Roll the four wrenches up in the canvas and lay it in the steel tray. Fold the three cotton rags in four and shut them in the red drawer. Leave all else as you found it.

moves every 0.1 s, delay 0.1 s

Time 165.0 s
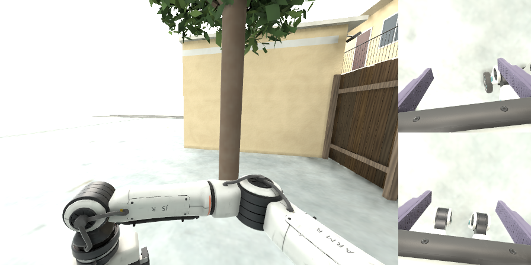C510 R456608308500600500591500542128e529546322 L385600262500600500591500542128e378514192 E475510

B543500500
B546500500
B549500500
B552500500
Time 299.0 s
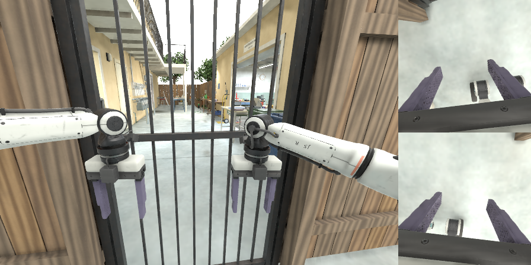C515 R541589349500600500600500499090e588535293 L448583339500600500600500500090e401514280 E500515

B559500494
B552500495
B545500495
B535500496
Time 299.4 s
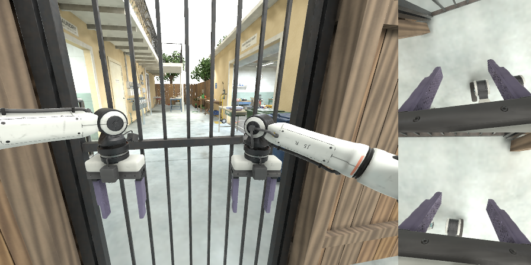C515 R541589349500600500600500499090e588535290 L448584339500600500600500500090e401514278 E500515

B524499498
B513500499
hold
hold
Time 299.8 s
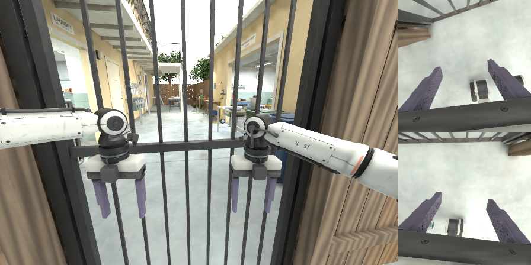C515 R541589349500600500600500499090e588535293 L448584339500600500600500500090e401514280 E500515

hold
hold
R500500501
hold
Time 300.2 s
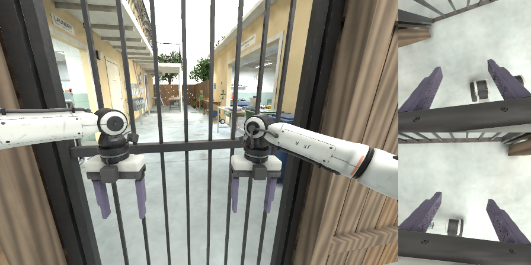C515 R541589349500600500600500499090e588535293 L448584339500600500600500500090e401514280 E500515

hold
hold
B503500500
B510500500
B522500500
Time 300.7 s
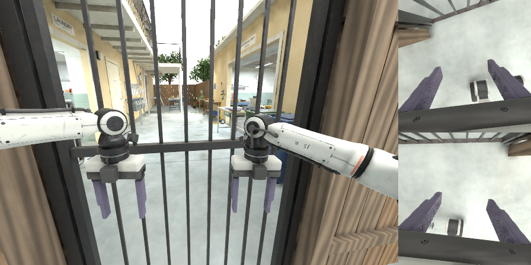C514 R541588350500600500600500499090e588535294 L448583340500600501600500500090e401514281 E500515

B534500500
B545500500
B553500500
B558500500
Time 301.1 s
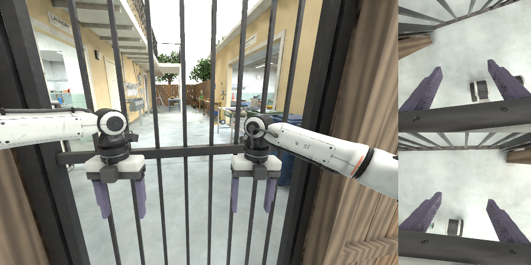C514 R541588350500600500600500499090e588535290 L448583339500600501600500500090e401514278 E500515

B562500500
B564500499
B564500499
B562500500
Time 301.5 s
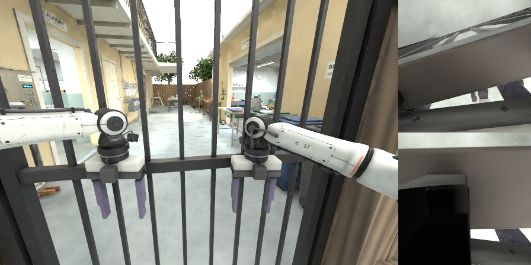C515 R541589349500600500600500499090e588535293 L448584339500600500600500500090e401514280 E500515

B557500500
B549500500
B541500500
B531500500
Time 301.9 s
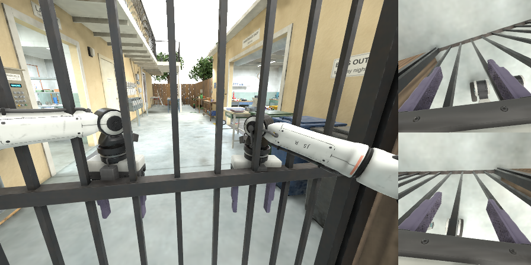C515 R541589349500600500600500499090e588535293 L448584339500600500600500500090e401514280 E500515

B520500500
hold
hold
hold
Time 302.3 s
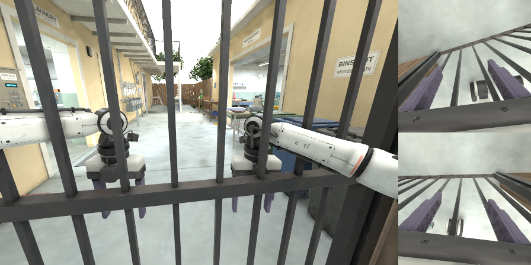C515 R541588350500600500600500499090e588535293 L448584339500600500600500500090e401514281 E500515

hold
hold
hold
hold
B505500500
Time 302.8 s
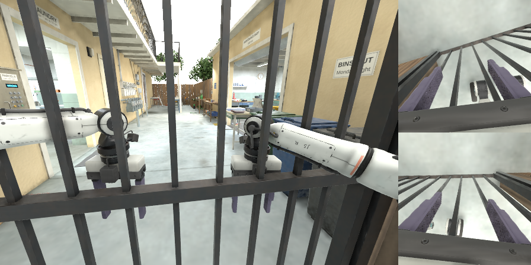C514 R541588350500600500600500499090e588535293 L448584339500600500600500500090e401514281 E500515

B515500500
B528500500
B539500500
B548500500
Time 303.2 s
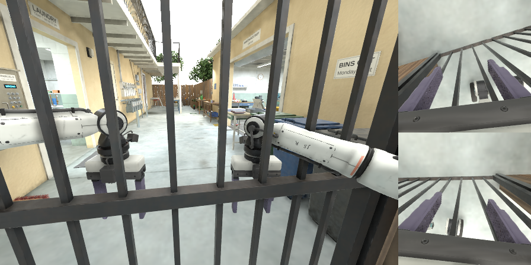C514 R541588350500600500600500499090e588535296 L448583339500600501600500500090e401514283 E500515

B556500500
B561500499
B564500499
B565500500
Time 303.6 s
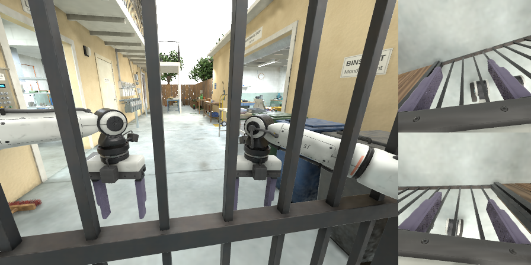C515 R541589350500600500600500499090e588535297 L448584339500600500600500500090e401514284 E500515

B563500500
B559500500
B553500500
B545500500
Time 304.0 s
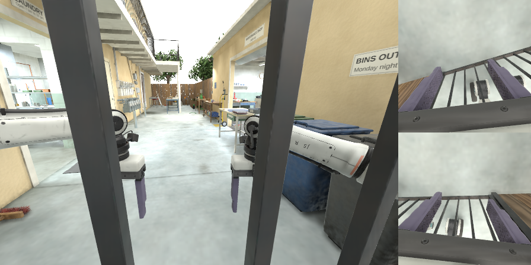C515 R541589349500600500600500499090e588535296 L448584339500600500600500500090e401514283 E500515

B535500500
B524500500
B513500500
hold
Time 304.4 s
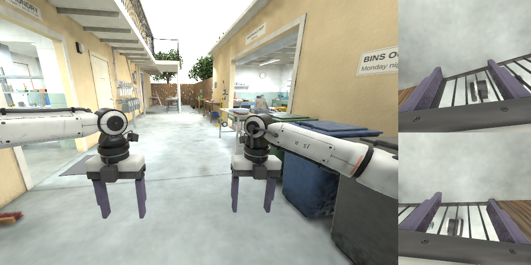C515 R541589349500600500600500499090e588535293 L448584339500600500600500500090e401514281 E500515

hold
hold
hold
hold
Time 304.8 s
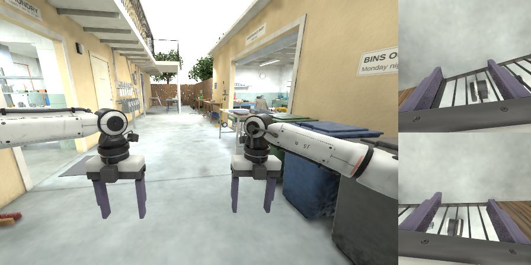C514 R541588350500600500600500499090e588535293 L448584339500600500600500500090e401514281 E500515

hold
hold
B505500500
B514500500
B524500500
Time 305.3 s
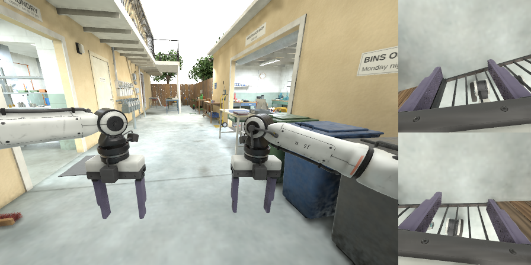C514 R541588350500600500600500499090e588535295 L448583340500600501600500500090e401514282 E500515

B534500500
B542500500
B549500501
B556500501
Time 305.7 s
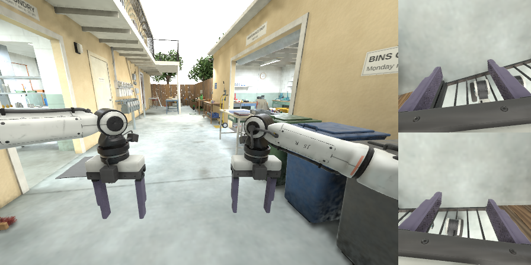C514 R541588350500600500600500499090e588535296 L448583339500600500600500500090e401514283 E500515

B561500500
B565500500
B567500501
B567500501
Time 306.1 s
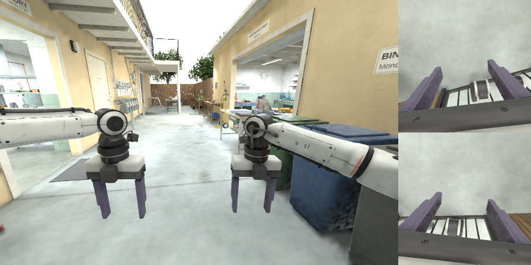C514 R541588350500600500600500499090e588535297 L448583339500600500600500500090e401514284 E500515

B566500500
B564500500
B561500500
B556500501
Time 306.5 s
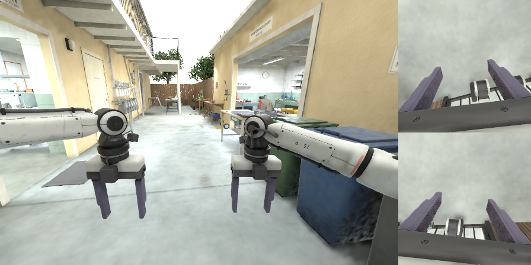C515 R541589349500600500600500499090e588535296 L448584339500600500600500500090e401514284 E500515

B550500501
B542500500
B533500500
B524500500
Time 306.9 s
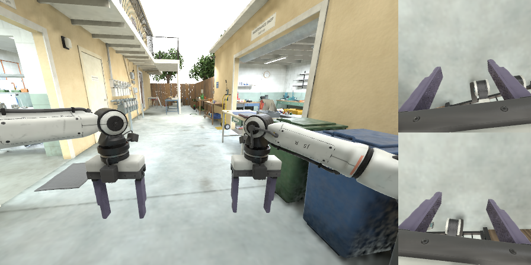C515 R541589349500600500600500499090e588535294 L448584339500600500600500500090e401514282 E500515

B515500500
hold
hold
B500500500
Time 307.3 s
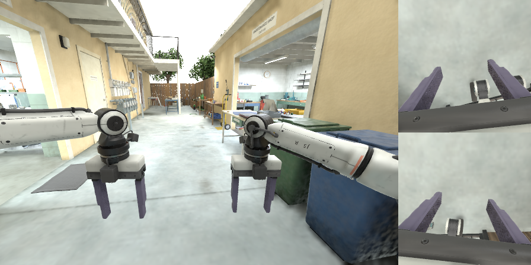C515 R541589349500600500600500499090e588535293 L448584339500600500600500500090e401514280 E500515

B503500500
B509500501
B517500503
B526500504
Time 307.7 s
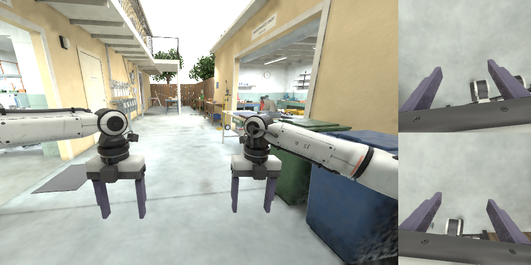C514 R541588350500600500600500499090e588535295 L448583340500600500600500500090e401514282 E500515

B534500505
B541500506
B548500507
B553501508
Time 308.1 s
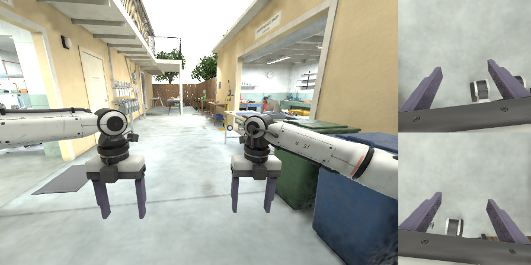C514 R541588350500600500600500499090e588535297 L448583339500600500600500500090e401514283 E500515

B558501509
B562501510
B566500511
B568500511
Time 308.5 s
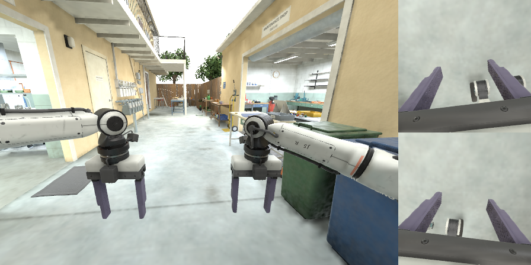C514 R541588350500600500600500499090e588535293 L448583339500600500600500500090e401514281 E500515

B570501511
B570501510
B569501510
B567501511
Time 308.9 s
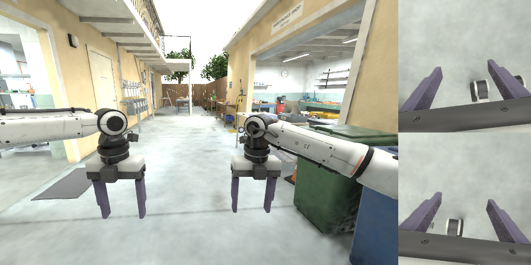C515 R541589349500600500600500499090e588535297 L448584339500600500600500500090e401514284 E500515

B564501511
B561500509
B556500508
B551500508
